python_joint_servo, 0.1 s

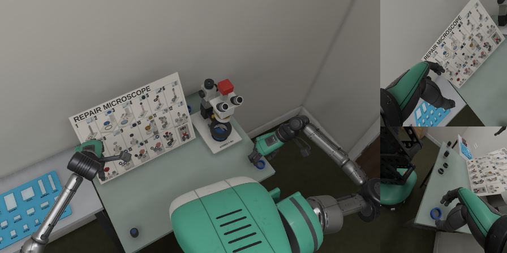R joints 134 111 -126 117 113 -78 -73, 345 -374 48, 0 0 -100, 21 98 0, 45, tips 15 17 124, 24 77 125, 7 77 125, -10 40 66, -21 39 60. L joints 112 63 -74 119 81 -82 41, 501 180 268, 1 1 -100, -97 26 -1, 83, tips 15 2 124, 24 -95 125, 6 -96 125, -10 -40 66, -21 -40 59. Torso joints 177. Base. Camera -44 184 1229, 47 -27 -84, -48 -88 2
right.servo_j([2.339, 1.936, -2.194, 2.036, 1.968, -1.353, -1.271])
right.gripper.move(0.045)
right.move_thumb(0.015, 0.017, 0.124)
right.move_index(0.024, 0.077, 0.125)
right.move_middle(0.007, 0.077, 0.125)
right.move_ring(-0.010, 0.040, 0.066)
right.move_little(-0.021, 0.039, 0.060)
left.servo_j([1.963, 1.104, -1.286, 2.079, 1.420, -1.438, 0.724])
left.gripper.move(0.083)
left.move_thumb(0.015, 0.002, 0.124)
left.move_index(0.024, -0.095, 0.125)
left.move_middle(0.006, -0.096, 0.125)
left.move_ring(-0.010, -0.040, 0.066)
left.move_little(-0.021, -0.040, 0.059)
torso.move(0.177)
base.move(0.000, 0.000, 0.000)

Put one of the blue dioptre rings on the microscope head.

right.servo_j([2.336, 1.935, -2.198, 2.034, 1.966, -1.347, -1.275])
left.move_thumb(0.015, 0.003, 0.124)
left.move_index(0.024, -0.096, 0.125)
left.move_little(-0.022, -0.040, 0.059)
